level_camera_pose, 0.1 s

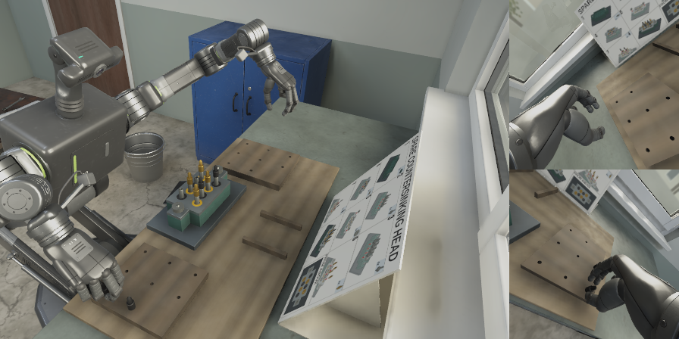R -257 584 388, 0 100 0, 89 0 -45, 21, tips 15 29 124, 23 65 126, 6 65 125, -10 40 66, -21 39 59. L 94 469 943, 0 100 0, -89 0 45, 37, tips 15 -21 124, 24 -72 125, 6 -73 125, -10 -40 66, -21 -39 60. Base. Camera 633, 3 60 80, 100 -5 0
R436646347500600500589500455021t500500500i500500500m500500500r500500500l500500500 L524617486500600500411500545037t500500500i500500500m500500500r500500500l500500500 B500500500

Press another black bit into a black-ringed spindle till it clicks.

R435646347500600500589500455012t500504501i500494500m500495500l499500500 L524617486500600500411500545036t501500500i500500501m499501500r500500499l500500499
